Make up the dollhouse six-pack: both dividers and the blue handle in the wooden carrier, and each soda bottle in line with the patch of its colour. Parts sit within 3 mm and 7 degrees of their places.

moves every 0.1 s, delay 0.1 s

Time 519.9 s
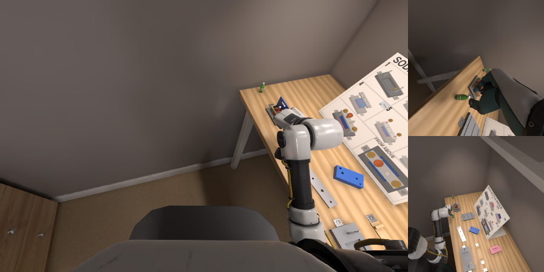C557 R575634342537589526452495587009t515530624i515563625m506544574r490540566l479539559e565631242

R499499501
hold
hold
R503508503
R507516506
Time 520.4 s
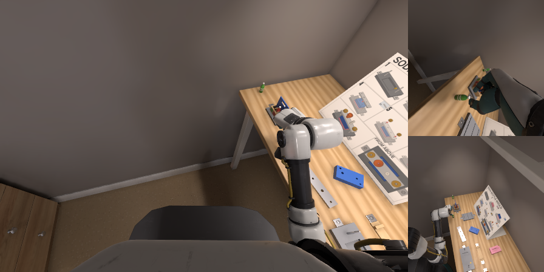C557 R575635343537589526452494587009t515530624i515563625m506544574r490540566l479539559e565631242

R508518506
R505512505
R502506502
R499501501
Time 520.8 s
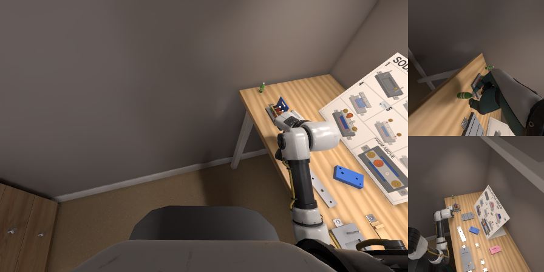C557 R578641345537589526452495588009t515530624i515563625m506544574r490540566l479539559e567630241

hold
Rt500505500i501496500
hold
Rt500505500i501496500
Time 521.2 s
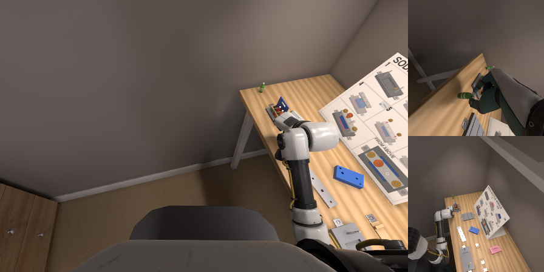C557 R578641345537589526452495587004t515533624i516560625m506544574r490540566l479539559e568630241

Rt500504500i500496500
Rt500504500i500496500
Rt500504500i500496500
Rt500501500i500499500
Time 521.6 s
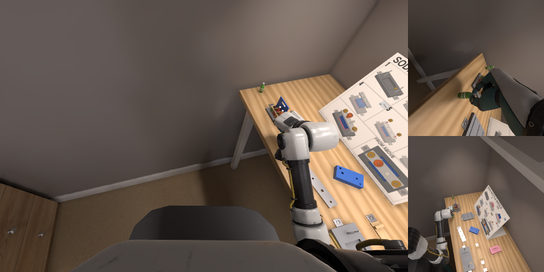C557 R578641345537589526452495587000t515537625i516557626m506544574r490540566l479539559e568630241

Rt500503499i500497499m500500499r500500499l500500499
Rt500505499i500495499m500500497r500501498l500500498
Ri501495499
Rm500500497r500500498l500500498
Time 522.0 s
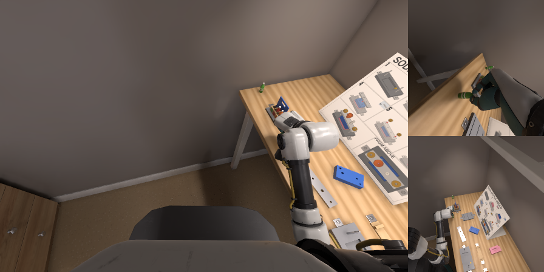C557 R578641345537589526452495587000t515537625i516556626m506544572r490541564l479539558e568630241

hold
hold
R499491501
R499482503500501499500
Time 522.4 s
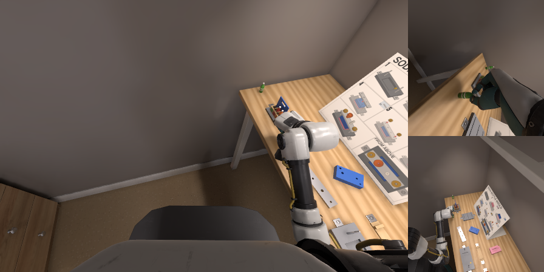C557 R578640345537589526452495587000t515537625i516556626m506544570r490540563l479539556e568630241

R498469511500502498500
R496461519500504498500
R494455528500506498500
R493458534500507497500
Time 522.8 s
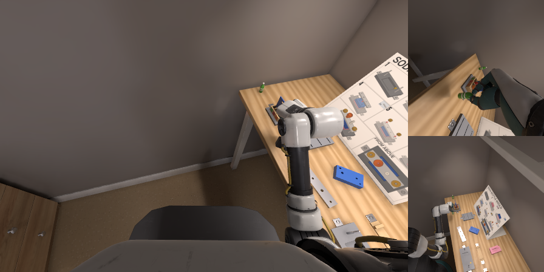C557 R577626352540588524456495590000t515537625i516556626m506544570r490540563l479539556e562629256

R493468543500509496500
R492480549500510496500
R491493553500511495500
R492505551500510495500
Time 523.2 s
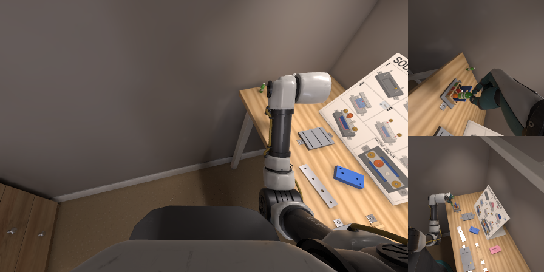C557 R575618370547586518468498595000t515537625i516556626m506544570r490540563l479539556e547621278

R495518539501508496500
R499526525501505497500
R502525511
R504517504
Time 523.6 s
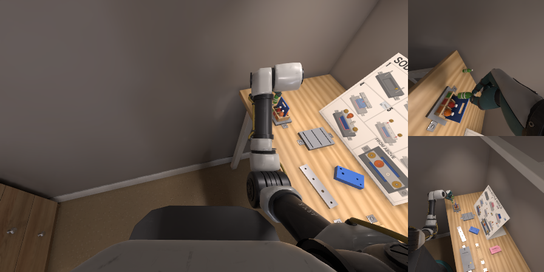C557 R575626381552584514476499597000t515537625i516556626m506544570r490540563l479539556e543618282

R503508500
Rt501504498r500501499
hold
hold
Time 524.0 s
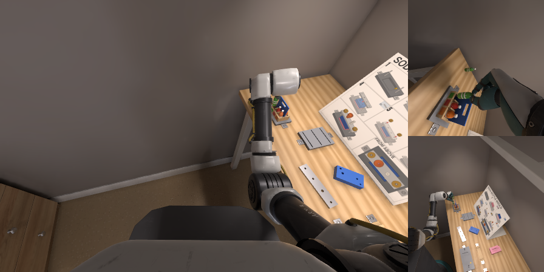C557 R576629382552584514475499597000t515537624i516556626m506544570r490541562l479539556e544618282

hold
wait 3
R499498498
hold
hold
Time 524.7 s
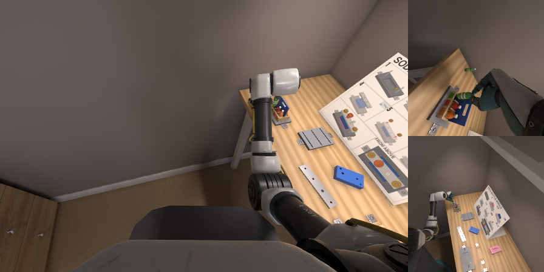C557 R576629382552584514475499597000t515537624i516556626m506544570r490541562l479539556e544619282

hold
R502503498502500500500
R505508497503500501500
R508507496
R509502497
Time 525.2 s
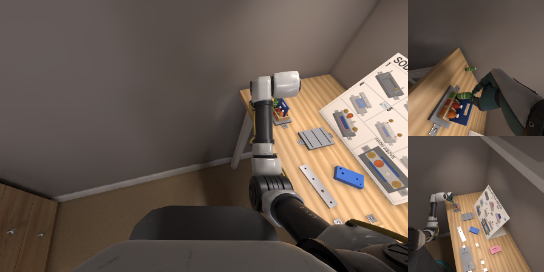C557 R577631381551584516475496597000t515537624i516556626m506544570r490541562l479539556e546620279

R506501497501500500500
R503504498
R500505498
R500506499500500502500
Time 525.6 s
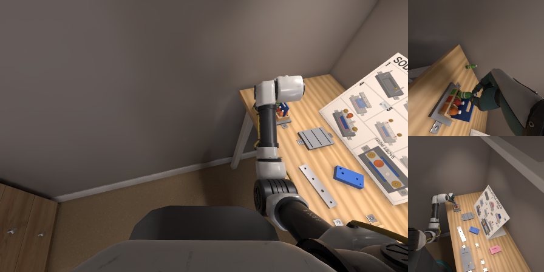C557 R579633381551584517475495597000t515537624i516556626m506544570r490541562l479539556e548621278

R500507499501500505500
R501509499502500508500
R501508499502500508500
R502507499501500506500
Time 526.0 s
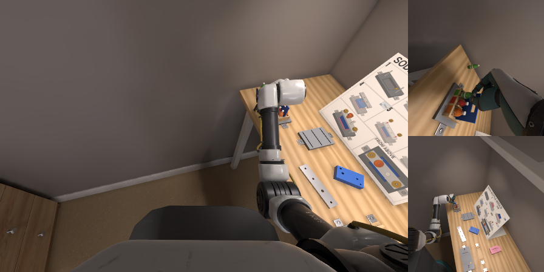C557 R580636381546587518476493597000t515537624i516556626m506544570r490541562l479539556e550622277

R501504499
R499502499500500501500
hold
hold
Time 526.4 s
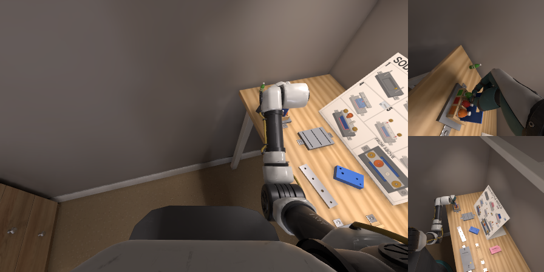C557 R580639381541589519476491597000t515537624i516556626m506544570r490541562l479539556e552622276

hold
hold
Rt500502500i500498499
R499497500t500499500i500499500
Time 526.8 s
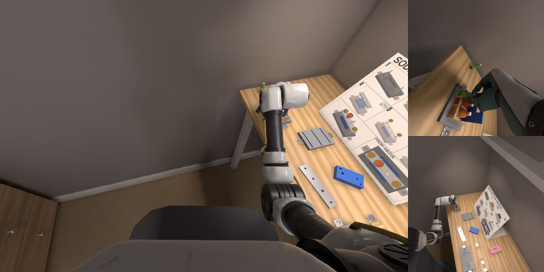C557 R580639381541589519476491597000t515537624i516556626m506544570r490541562l479539556e552622276

R499497501t500498500i500502500
R498497501t500496500i500504500
R498497501i499505500
hold
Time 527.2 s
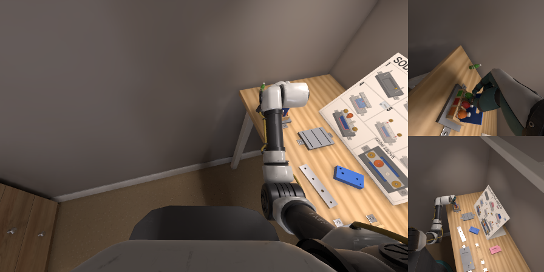C557 R580639381541589519476491597001t515535624i516558626m506544570r490541562l479539556e552622276

R499498499m500500501r500500501l500500501
Rm500500502r500500502l500500502
Rm500500502
Rm500500502r500500502
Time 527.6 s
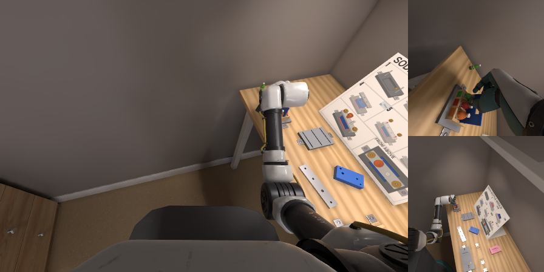C557 R580638381541589519476491597005t515533624i515562626m506544571r490541563l478539558e552622277

R496491498500501500500r500499501
R491481498501502501500
R489477505502508505500t500497500i500502499m500500501r500500501l500500501
R492483515502515511500
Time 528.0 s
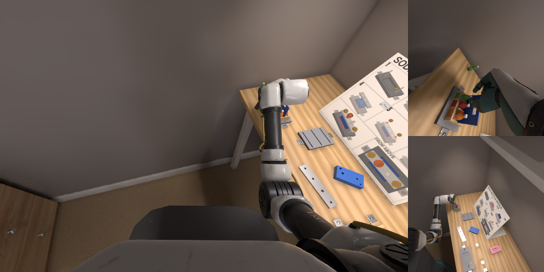C557 R577633382540590518481489597006t515532625i515562626m506544573r490540565l478539558e549621278

R496490524503521515500
R497494528504523517500l501500501
R497494528504524517500
R497493527504524516500
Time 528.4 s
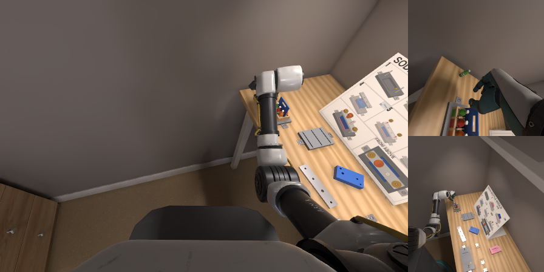C557 R576631392523596512513484598008t515530624i515563625m506544574r490541566l479539560e548613288

R497493526504524516500
R497494526505524517500
R497494526505523517500
R497495526504523516500
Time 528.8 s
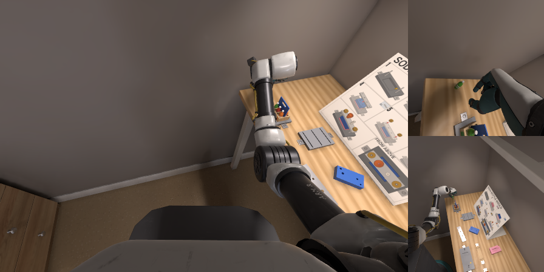C557 R575630401507599513544485589008t515530624i515563625m506544574r490541566l479539560e547606296

R497497525504522515500
R498501523504520514500
R499505516503514510500
R501508508501508505500
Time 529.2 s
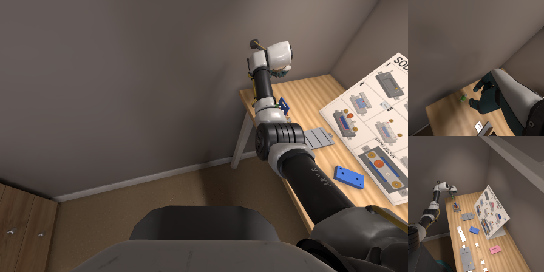C557 R574630412491598518570494571008t515530624i515563625m506544574r490541566l479539560e547592306

R501508502
R500504500
hold
hold
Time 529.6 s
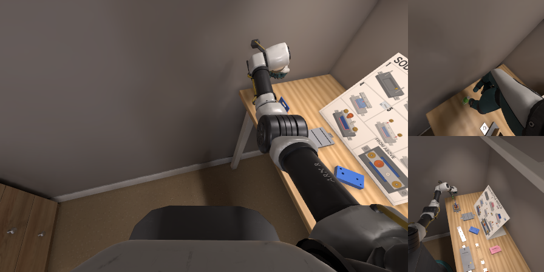C557 R574633413490598518572495569008t515530624i515563625m506544574r490541566l479539560e547589308

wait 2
R498508500
R497517501501500500500
R497518501
R497512501
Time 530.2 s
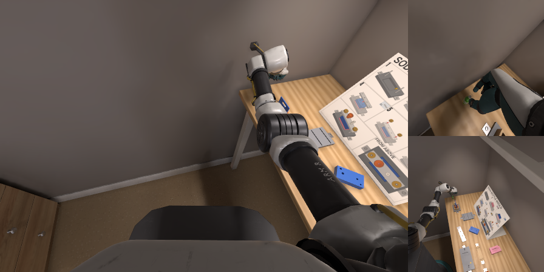C557 R574637414490598518572495569009t515530624i515563625m506544574r490541566l479539560e547589308

R498505500
hold
R499498499
Rt500505500i500496500
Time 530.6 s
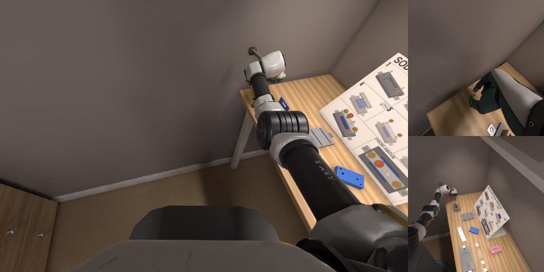C557 R573641414490598519572494569009t515530624i515563625m506544574r490541566l479539560e547587309

hold
Rt500505500i500496500
Rt500505500i501496500
Rt500505500i501496500
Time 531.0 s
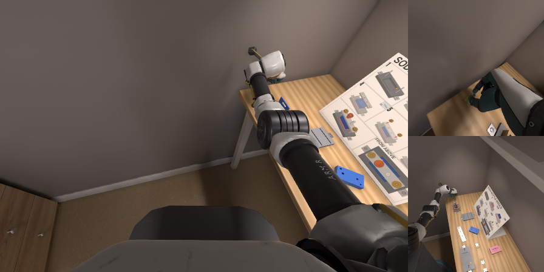C557 R573641415490598519572494569002t515535625i516560625m506544574r490541566l479539560e547587309

Rt500505500i501496500
Rt500502499i500498499
Rt500503499i500497499m500500498r500500499l500500498
Rr500500498
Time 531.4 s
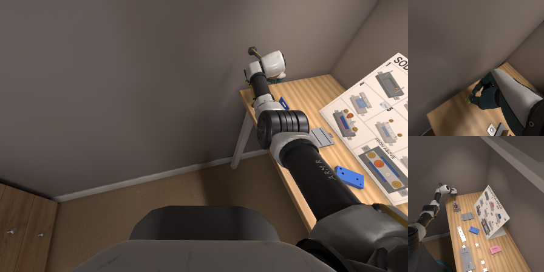C557 R573641415490598519572494569000t515538625i516557626m506544574r490541566l479539560e547587309

Rt500504499i500496499m500500497r499500497l500500498
Rl500500498
hold
hold
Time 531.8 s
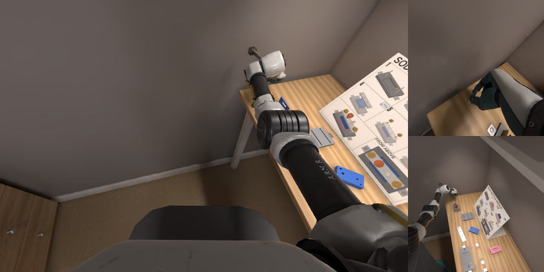C557 R573641415490598519572494569000t515538625i516557625m506544571r490541563l479539557e547587309

R500489497500499500500
R501479495500497501500
R505467491500492501500
R507462486500488501500
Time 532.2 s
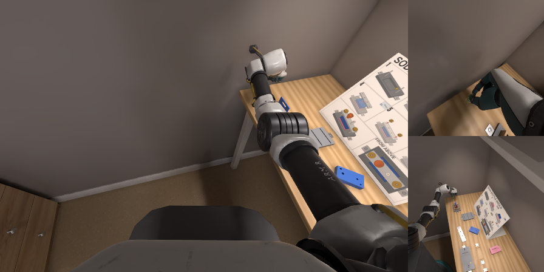C557 R574636414488598519570495571000t515538625i516557625m506544571r490541562l479539557e548591307

R511455482500483502500
R514453478500478503500
R517457475501474503500
R518469472501472503500
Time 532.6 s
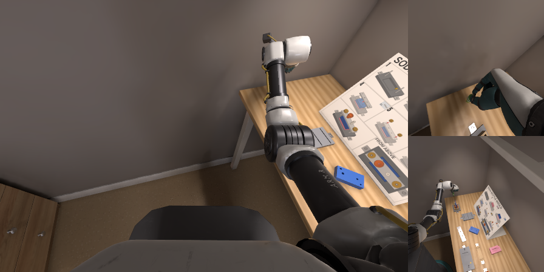C557 R578621408483597516555496584000t515538625i516557625m506544571r490541562l479539557e554596304

R518481471500471503500
R518491471500470504500
R518502472500471504500
R518512472500471504500
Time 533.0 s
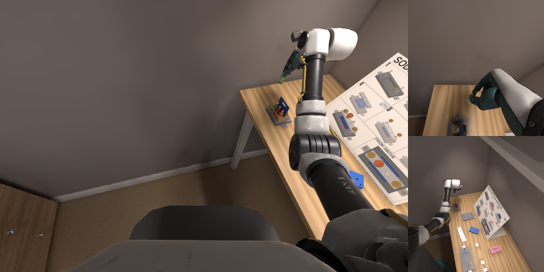C557 R584613397474596508519497598000t515538625i516557625m506544571r490541562l479539557e570598298

R516523474501474504500
R511532478501478503500
R505531484500486502500
R499522491500493501500
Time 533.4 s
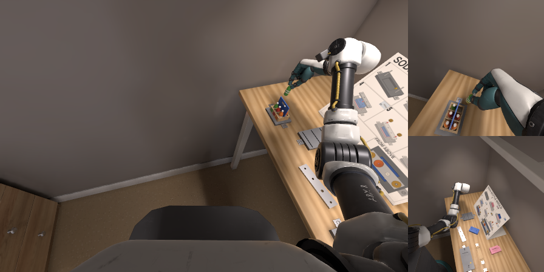C557 R590622387469595499484496599000t515538625i516557625m506544571r490541562l479539557e582598292

R496511496
hold
hold
hold
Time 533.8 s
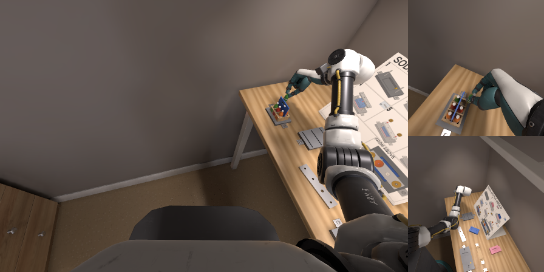C557 R590628385468595497478496597000t515538625i516557625m506544571r490541562l479539557e583599290

R497504498497499500500
R493508497495499500500
R490507495496499500500t501504499m500500499
R491503493
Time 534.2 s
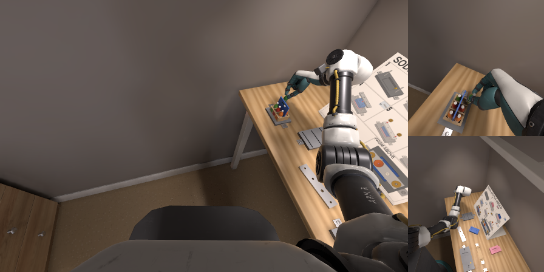C557 R588631384468594493477500597000t515538625i516557625m506544571r490541562l479539557e581599291

R494502493
R496503495
R498504497501500499500
R498506499501500498500
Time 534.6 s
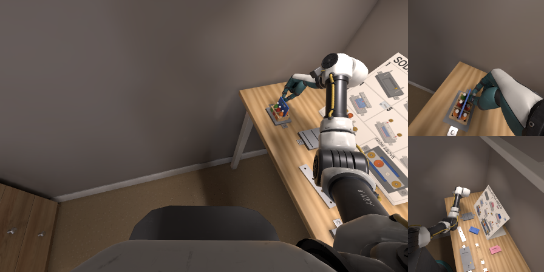C557 R586633382468594492477500597000t515538625i516557625m506544570r490541562l479539557e581602289

R498509499503500496500
R497509499505500494500
R496508497505500494500
R496506497504500495500
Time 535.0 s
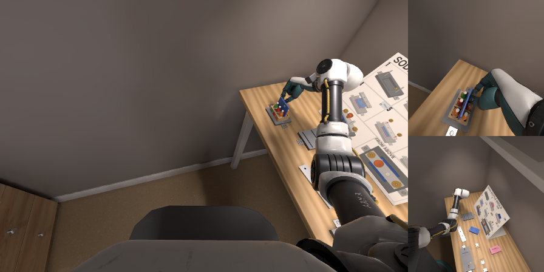C557 R586636382473596495476498597000t515538625i516557625m506544570r490541562l479539557e580604287

R497504497
hold
R499500499
hold
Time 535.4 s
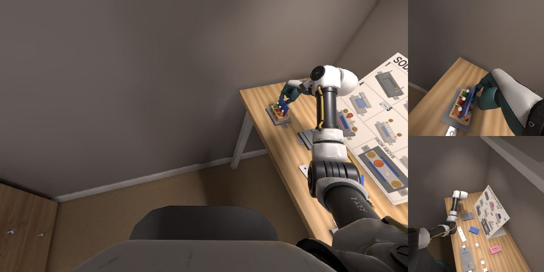C557 R586639382477597499476496597000t515538625i516557625m506544570r490541562l479539557e579607285

hold
hold
Rt501503499i501498499
R499497500t500501500i500499500
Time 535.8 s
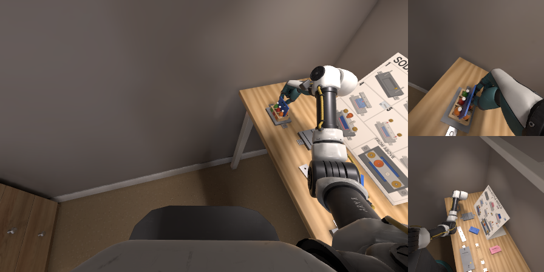C557 R586639382477597499476496597000t515538625i516557626m506544570r490541562l479539557e579607285

R498497501t500499500i500501500
R498497501t500496500i499503500
Rt500496500i499504500
R499497500
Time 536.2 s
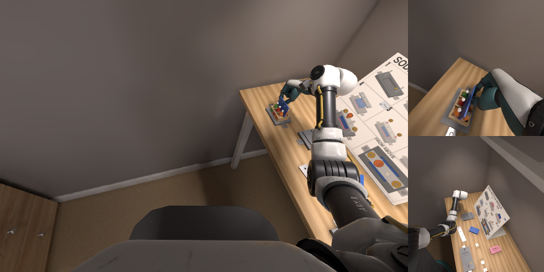C557 R585639383477597499476496597001t515535625i516559626m506544570r490541562l479539557e579607286

Rt500497500i500501500m500500501r500500501l500500501
Rt500497500
hold
R499496498
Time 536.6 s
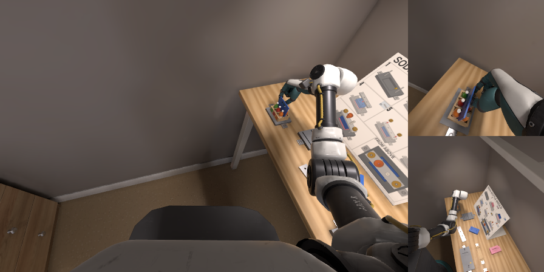C557 R585638383477597499476496597004t515534625i516561626m506544570r490540563l478539557e579606286

R502487498t500497500
R504477498
R505466496501499500500
R503462492502497500500t500495500i499506500m500500502r500500501l501500501
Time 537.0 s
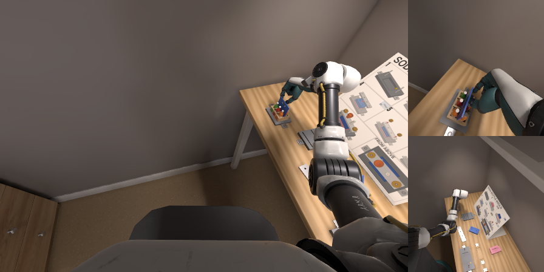C557 R587633382477597499476496597007t515531624i516561626m506544571r490541563l478539557e581605286

R500462487503495499500t500496500r500500502
R497466485503494499500m500500502l500500501
R496475486502495500500l500500501
R497483491501497500500m500499501r500500501
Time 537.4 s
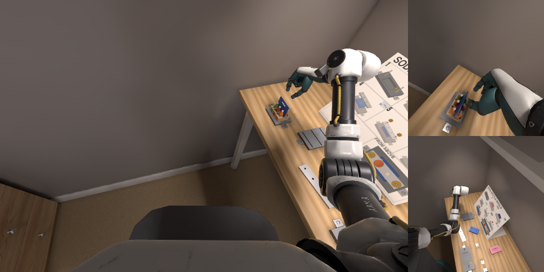C557 R587621379478597501471493595013t515527624i515566626m506544573r490540565l479539559e585604284

R498491495
R499496498500499500500
hold
hold
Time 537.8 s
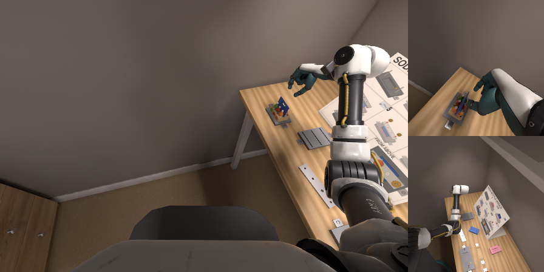C557 R587617377478597501468492594013t515527624i515566626m506543574r490540566l478539559e587603283

hold
hold
hold
hold
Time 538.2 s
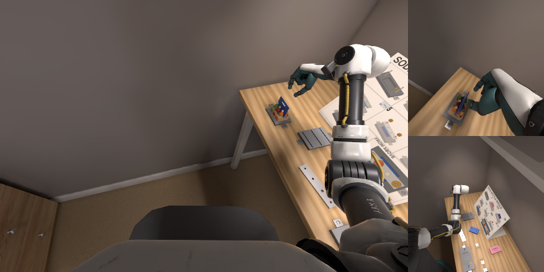C557 R587617377478597501468492594013t515527624i515566626m506543574r490540566l478539559e587603283

hold
hold
hold
hold
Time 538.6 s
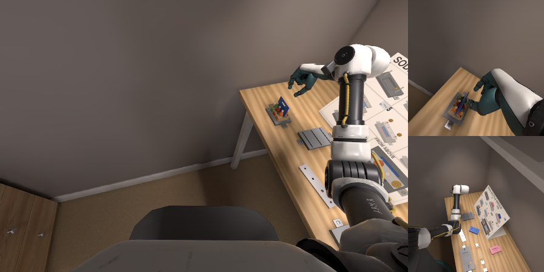C557 R587617377478597501468492594013t515527624i515566626m506543574r490540566l478539559e587603283

done
